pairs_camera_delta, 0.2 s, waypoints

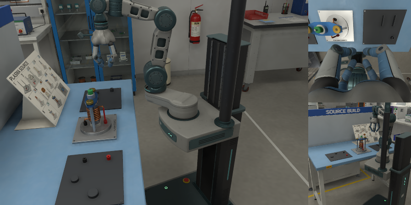R -228 -189 1211, 3 88 47, 61 -39 69, 34, tips 0 -27 157, 26 0 157, 0 26 157, -26 0 157. Base. Camera 1552, -3 -88 -47

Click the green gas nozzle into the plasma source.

position x=+11 y=-17 z=+31 rotation rx=+0.3 ry=+0.1 rz=-0.1 index index_x=+0 index_y=+0 index_z=+0 middle middle_x=+0 middle_y=+0 middle_z=+0 ring ring_x=+0 ring_y=+0 ring_z=+0 | base forward=+0 left=+0 turn_left=+0.0
